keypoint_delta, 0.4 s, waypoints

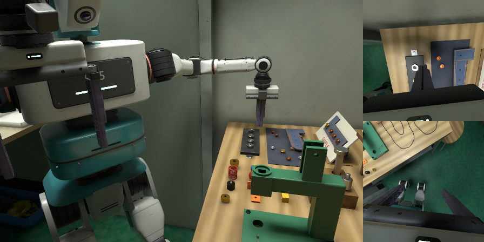R -205 180 341, 0 100 0, -81 0 -58, 128. L 326 426 1001, 0 100 0, 98 0 -20, 2. Base. Camera 485, -2 37 93, 100 5 0

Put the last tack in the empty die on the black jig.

R500500500 L497501500494501501503500499 B500500500
